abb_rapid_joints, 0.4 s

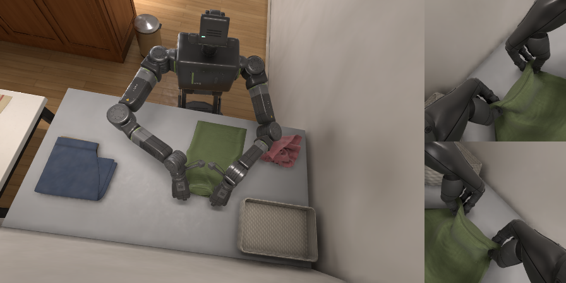R joints 93 27 -83 84 -119 67 -128, 632 -70 43, -6 8 -99, 98 17 -5, 3, tips 16 36 124, 21 54 126, 6 53 126, -13 47 122, -28 49 109. L joints 79 20 -57 73 57 -74 20, 650 58 42, -9 -6 -99, -90 43 5, 3, tips 16 -36 124, 21 -54 127, 4 -55 125, -12 -47 122, -27 -49 109. Torso joints 186. Base. Camera 770 -68 1039, -37 11 -92, -1 99 12
T_ROB_R: MoveAbsJ [92.7,27.3,-83.0,83.6,-119.0,66.7,-128.1], vmax, fine, tool0;
T_ROB_R: g_MoveTo 2.5;
T_ROB_R: Set_thumb [16.5,35.8,124.3];
T_ROB_R: Set_index [21.4,53.9,126.4];
T_ROB_R: Set_middle [5.7,52.7,126.3];
T_ROB_R: Set_ring [-12.8,47.2,121.8];
T_ROB_R: Set_little [-27.8,48.6,109.3];
T_ROB_L: MoveAbsJ [79.1,19.8,-57.4,73.5,57.0,-73.7,20.2], vmax, fine, tool0;
T_ROB_L: g_MoveTo 3.0;
T_ROB_L: Set_thumb [16.3,-36.2,124.5];
T_ROB_L: Set_index [21.3,-53.7,126.6];
T_ROB_L: Set_middle [4.0,-54.6,125.1];
T_ROB_L: Set_ring [-12.5,-47.2,122.0];
T_ROB_L: Set_little [-27.1,-48.7,109.4];
Set_torso [186.2];
Set_base [0.0,0.0,0.0];

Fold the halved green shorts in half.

T_ROB_R: MoveAbsJ [95.7,29.7,-81.9,90.6,-118.8,70.3,-125.1], vmax, fine, tool0;
T_ROB_R: g_MoveTo 0.0;
T_ROB_R: Set_thumb [20.3,75.8,102.2];
T_ROB_R: Set_index [19.3,28.7,114.1];
T_ROB_R: Set_middle [5.0,39.3,119.1];
T_ROB_R: Set_ring [-12.7,47.0,121.7];
T_ROB_R: Set_little [-27.7,48.6,109.3];
T_ROB_L: MoveAbsJ [79.9,23.2,-55.6,81.9,57.3,-77.2,23.6], vmax, fine, tool0;
T_ROB_L: g_MoveTo 0.0;
T_ROB_L: Set_thumb [21.3,-78.3,102.4];
T_ROB_L: Set_index [18.6,-26.7,113.4];
T_ROB_L: Set_middle [4.4,-42.9,120.0];
T_ROB_L: Set_ring [-12.4,-46.7,121.9];
T_ROB_L: Set_little [-27.8,-49.0,109.3];
Set_base [0.1,-0.1,0.0];
